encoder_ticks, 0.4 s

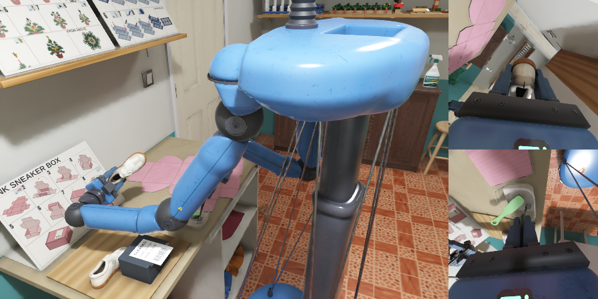R joints -38 -11 133 11 -95 -67, 337 38 120, 24 43 -87, -91 -23 -36, 9. L joints 24 27 63 92 -95 -149, 621 212 202, 32 -95 3, 49 20 85, 45. Torso joints 677. Base. Camera -282 793 807, 51 -73 -46, -83 -56 -3
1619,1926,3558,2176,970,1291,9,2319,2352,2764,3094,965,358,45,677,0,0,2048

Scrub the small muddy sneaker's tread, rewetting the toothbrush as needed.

1619,1926,3557,2176,971,1291,0,2319,2352,2764,3094,965,359,35,677,0,0,2048
